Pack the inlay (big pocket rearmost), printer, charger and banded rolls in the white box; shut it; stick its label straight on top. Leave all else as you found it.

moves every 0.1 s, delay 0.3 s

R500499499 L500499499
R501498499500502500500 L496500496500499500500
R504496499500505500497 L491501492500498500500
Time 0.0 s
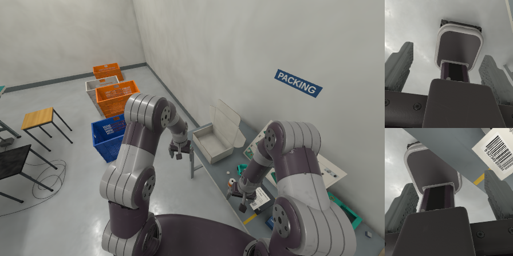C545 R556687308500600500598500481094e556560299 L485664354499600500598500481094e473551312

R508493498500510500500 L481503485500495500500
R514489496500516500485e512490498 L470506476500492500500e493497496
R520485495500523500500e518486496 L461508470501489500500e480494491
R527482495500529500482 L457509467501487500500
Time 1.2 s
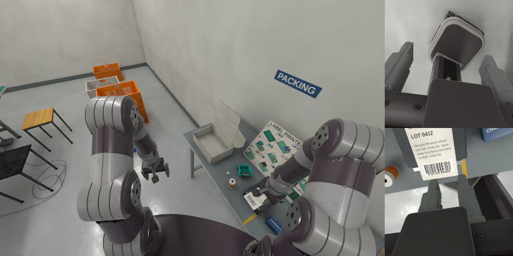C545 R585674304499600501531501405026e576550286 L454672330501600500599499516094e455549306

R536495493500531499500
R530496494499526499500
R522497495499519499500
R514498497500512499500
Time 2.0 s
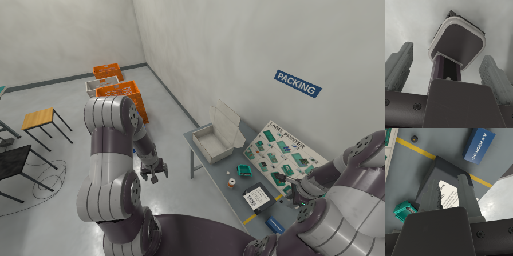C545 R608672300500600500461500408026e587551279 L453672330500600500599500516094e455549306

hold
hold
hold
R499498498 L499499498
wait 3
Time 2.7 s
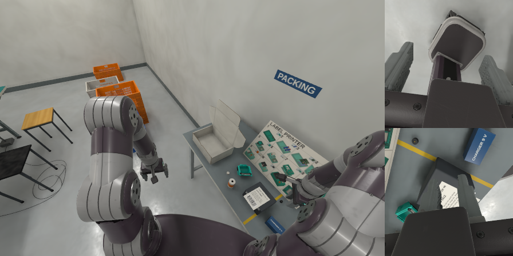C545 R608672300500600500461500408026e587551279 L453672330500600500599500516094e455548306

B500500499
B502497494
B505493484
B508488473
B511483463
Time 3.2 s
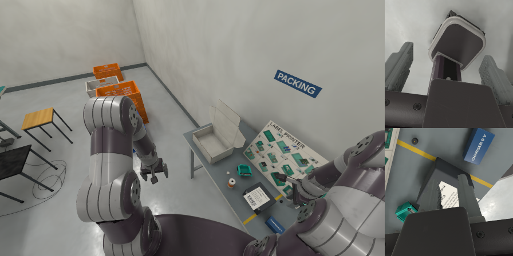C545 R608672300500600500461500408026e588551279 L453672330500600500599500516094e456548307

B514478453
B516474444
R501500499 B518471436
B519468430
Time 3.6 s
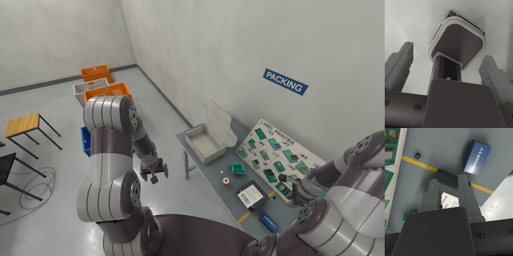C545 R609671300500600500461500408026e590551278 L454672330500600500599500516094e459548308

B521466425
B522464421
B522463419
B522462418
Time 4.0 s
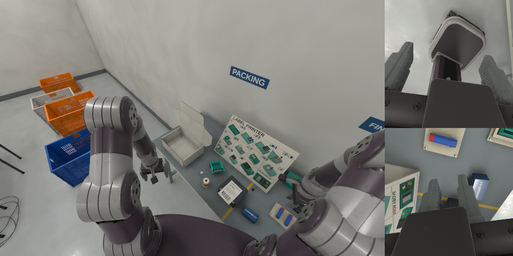C545 R608671300500600500461500408026e591551277 L453672330500600500599500516094e460548308

B522463419
B521464422
B520466426
B519469431
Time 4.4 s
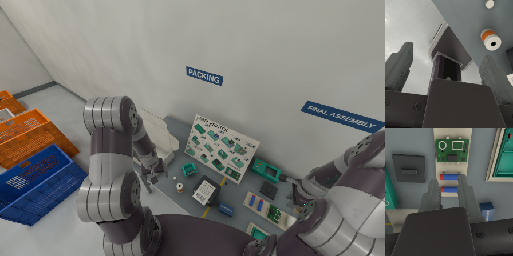C545 R608672300500600500461500408026e590551277 L453672330500600499599500516094e459548308

B517472438
B515475446
B513479455
B511484465
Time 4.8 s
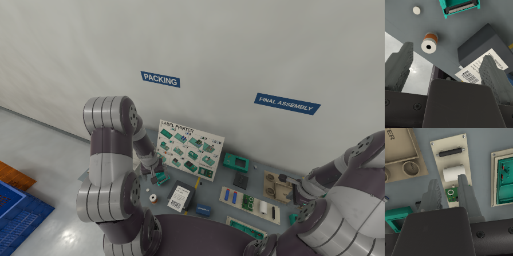C545 R608672300500600500461500408026e589551277 L453672330500600500599500516094e457548307

B508489475
B504494486
hold
hold
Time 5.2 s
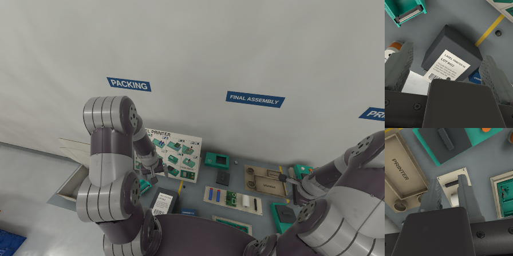C545 R608672300500600500461500408026e587551278 L453671330500600500599501516094e455548306

hold
hold
hold
hold
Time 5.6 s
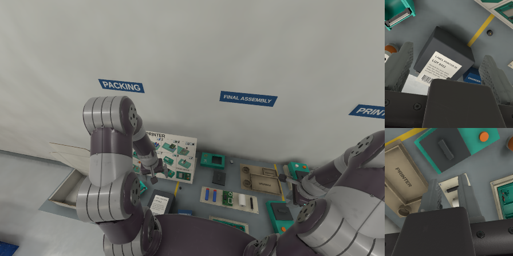C545 R608671300500600500461500408026e587551279 L453672330500600500599500517094e455548306

hold
hold
R499500506500499500500
R499501515500497500500
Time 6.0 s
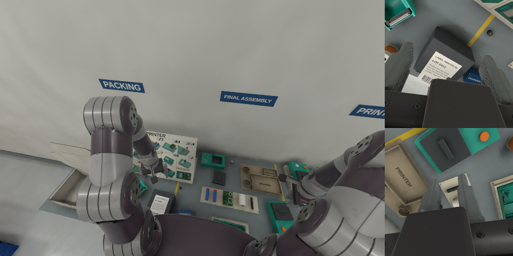C545 R608672300500600500461500408026e587551279 L453672330500600500599500516094e455548306

R498503529500494500500
R497504541500493500500
R496507549501492500500
R496509553501492500500
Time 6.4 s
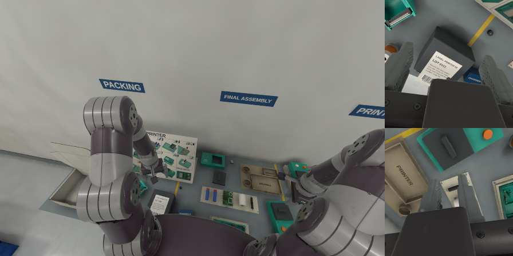C545 R608672307500600500465500406026e587553283 L453672330500600500599500516094e455548306

R497513553501493500500
R497518551501495500500
R497523546501496500500
R497525539501497500500
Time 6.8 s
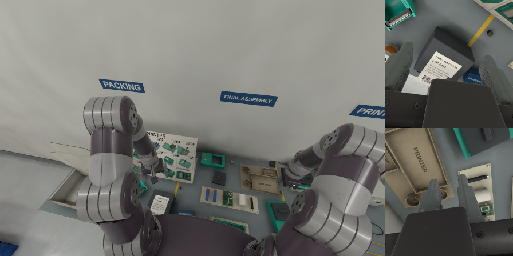C545 R607676325500600499474499403026e585561296 L453672330500600500599500516094e455548306

R498521528
R499514516
R499506507
hold
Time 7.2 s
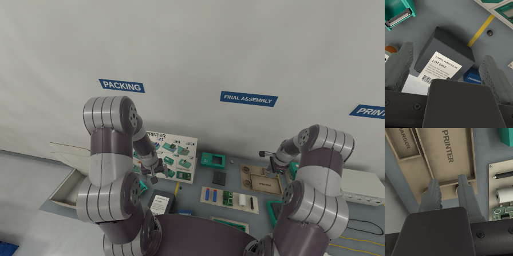C545 R605687344500600499479499402026e585575306 L453672330500600500599500516094e455548306

hold
hold
R501505501
R501512503501499500500
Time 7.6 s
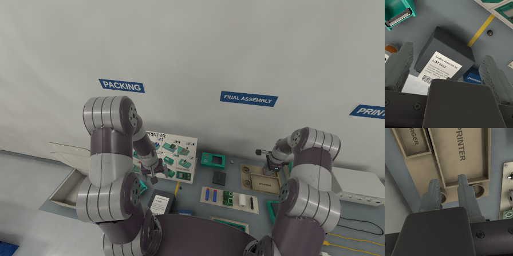C545 R605688347500600500479500402026e585577308 L453672330500600500599500516094e455548306

R502522505
R502530508
R502533508500499500500
R502531507
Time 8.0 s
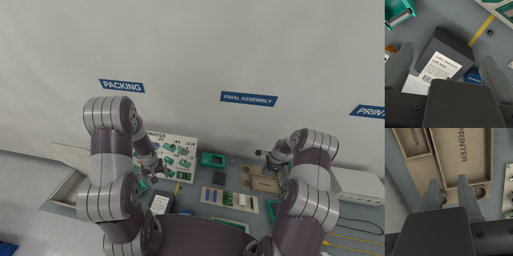C545 R605692348500600500480500402026e586581309 L453672330500600500599500516094e455548306

R502526504501499499500
R500522501
R499517499
R500513499
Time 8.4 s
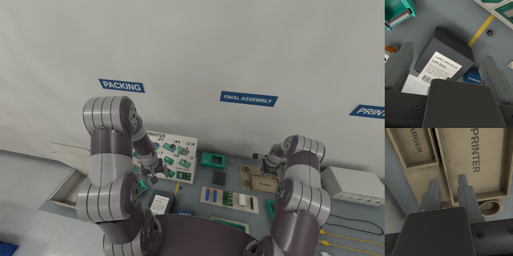C545 R606706351500600500481500402026e588594313 L453672330500600500599500516094e455548306

R500507499
R500502499500500500495
hold
R500498500500500500495
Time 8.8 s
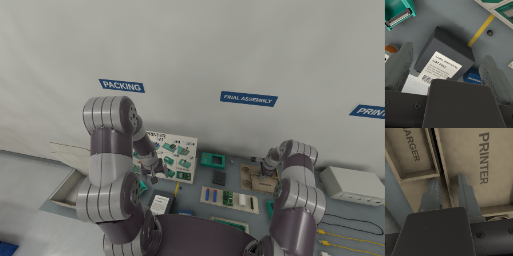C545 R607713351500600500481501402026e588599314 L453672330500600500599500516094e455548306

hold
R499499499500500500495
hold
R500499499500500500497
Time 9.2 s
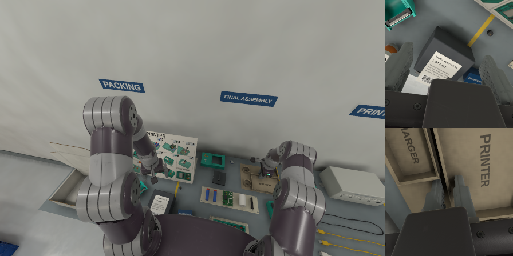C545 R607713351500600500481500402017e588599314 L453672330500600500599500516094e455548306

R500499499
R500499499500500500497
hold
R499499499501500500497
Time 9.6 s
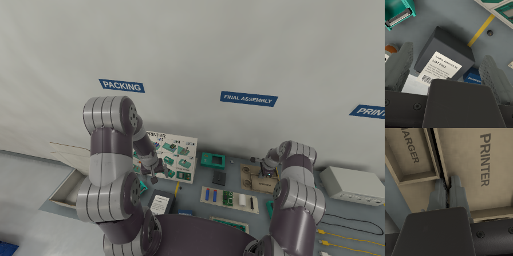C545 R607713351500600500481500402009e588599314 L453672330500600500599500516094e455548306

hold
R499499499500500500500
R500499500500500500505
R500499500
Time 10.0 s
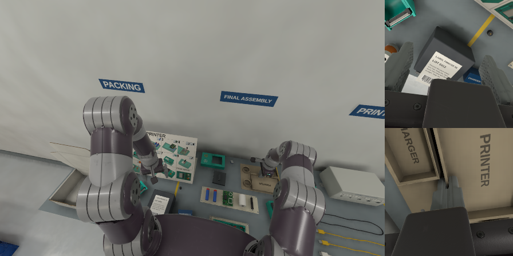C545 R606713351500600501481501402002e588599314 L453672330500600500599500516094e455548306

hold
hold
hold
R500491499 L499502496
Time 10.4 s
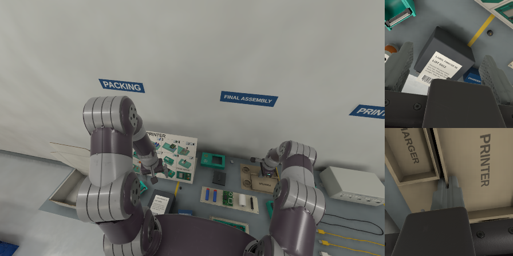C545 R606713351500600501481501402002e588599314 L453672330500600500599500516094e455548306

R500480499 L498504492500499500500
R500464499 L497508486500498500500
R498452498 L496510482501498500500
R496449496499496500500 L496509484501498500500
R493455492499490500500 L497506489
